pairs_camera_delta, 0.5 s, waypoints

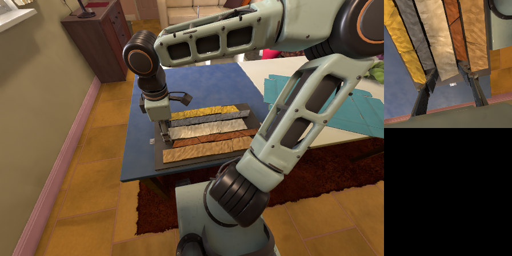R -94 15 486, 1 59 81, 18 79 -58, 63. Base. Camera 1252, 0 -59 -81

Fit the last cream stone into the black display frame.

position x=-1 y=-23 z=-25 grip=+27
